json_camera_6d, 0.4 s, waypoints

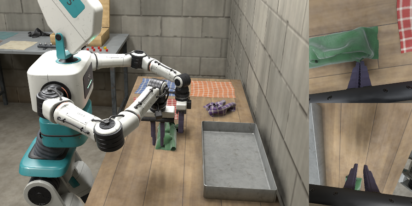R 15 157 1493, 2 83 56, -99 -4 10, 20. L 130 132 1813, 0 91 41, 10 -41 91, 2. Base. Camera 876, 0 -91 -41
{"right": {"position": [0.015, 0.157, 1.493], "rotation": [-0.104, 0.559, -0.823, -0.994, -0.043, 0.096], "gripper": 0.020}, "left": {"position": [0.130, 0.132, 1.813], "rotation": [-0.995, -0.041, 0.093, 0.102, -0.409, 0.907], "gripper": 0.002}, "base": [0.000, 0.000, 0.000]}

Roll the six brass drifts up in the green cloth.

{"right": {"position": [0.015, 0.156, 1.495], "rotation": [-0.104, 0.559, -0.823, -0.994, -0.043, 0.096], "gripper": 0.020}, "left": {"position": [0.129, 0.131, 1.813], "rotation": [-0.994, -0.045, 0.101, 0.111, -0.408, 0.906], "gripper": 0.003}, "base": [0.000, 0.000, 0.000]}
